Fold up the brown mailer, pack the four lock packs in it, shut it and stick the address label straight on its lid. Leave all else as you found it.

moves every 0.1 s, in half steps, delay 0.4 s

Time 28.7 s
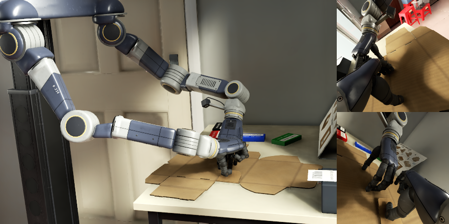C512 R547617577541587529571450550035t515512611i516582612m506544574r490540566l478539559e435572557 L539620599491600502530500596075t515500624i521409626m504411623r488407622l473408608e505561678

R422468508493524514500
R408488535495530514500
R397502553495534514500
R395510563495534516500
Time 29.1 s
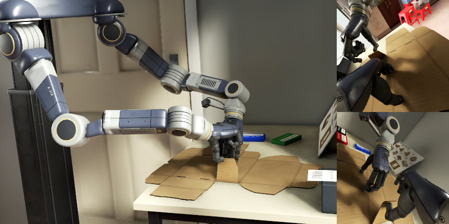C512 R540603571534591522576459550036t515511611i516582612m506544574r490540566l478539559e429574551 L539620599491600502530500596075t515500624i521409626m504411623r488407622l473408608e505561678

R399514567495536516500
R409526569497536514500
R422538572497536514500
R436550579499536514500
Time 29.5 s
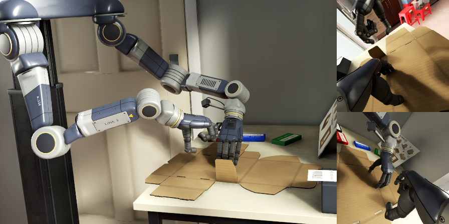C512 R520600576528595511589470533035t515512611i516582612m506544574r490540566l478539559e410584561 L539620599491600502530501596075t515500624i521409626m504411623r488407622l473408608e505562678

R450558579499536510500
R465560560498528506500
R478554537500518504500
R489534519
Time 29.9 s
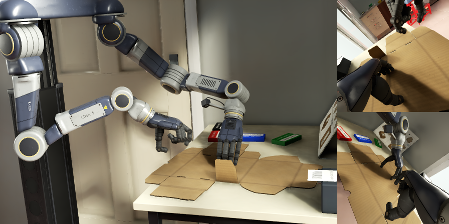C512 R500605591520598502598480507035t515512611i516582612m506544574r490540566l478539559e392587575 L539620599491600502530501596075t515500624i521409626m504411623r488407622l473408608e505561678

R496510506500502502500
hold
hold
hold
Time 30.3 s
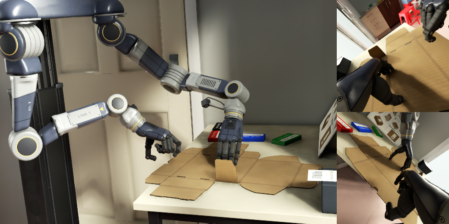C512 R491617604514599498598485486035t515512611i516582612m506544574r490540566l478539559e388586575 L539620599491600502530500596075t515500624i521409626m504411623r488407622l473408608e505561678

hold
R502502498
hold
hold
hold
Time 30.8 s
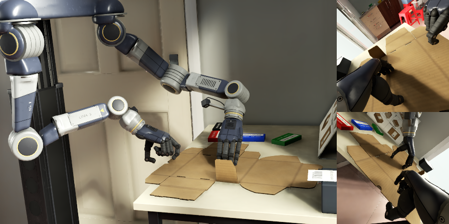C512 R491618605514599498598486485035t515512611i516582612m506544574r490540566l478539559e388587575 L539620599491600502530500596075t515500624i521409626m504411623r488407622l473408608e505561678

R504510500499500488500
R506522500497498476500
R504524500495498472500
R504520498497500474500
R508514496497500480500
